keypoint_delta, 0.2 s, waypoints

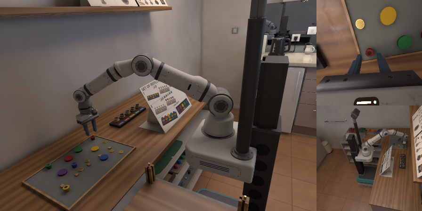R -425 561 975, 0 100 0, -59 0 -81, 40. Base. Camera 625, -3 40 91, 100 8 0

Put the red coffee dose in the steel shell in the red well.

R500528500500500500500500500 B500500500
